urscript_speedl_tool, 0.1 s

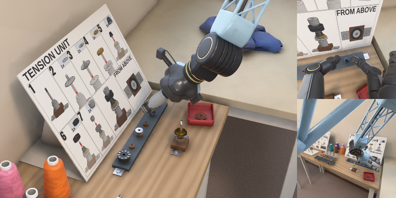R 27 718 999, -52 76 38, 60 0 80, 27, tips 0 -29 176, 30 122 159, 0 21 177, -30 123 159. Camera 778, 1 58 82, 100 -2 0

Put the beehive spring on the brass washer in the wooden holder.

speedl(in_tool([-0.022, 0.005, 0.030, 0.00, 0.00, 0.00]), a=5)
rq_move(211)
set_thumb([0.000, 0.000, 0.000])
set_index([0.000, 0.000, 0.000])
set_middle([0.000, -0.019, -0.002])
set_ring([0.000, 0.000, 0.000])
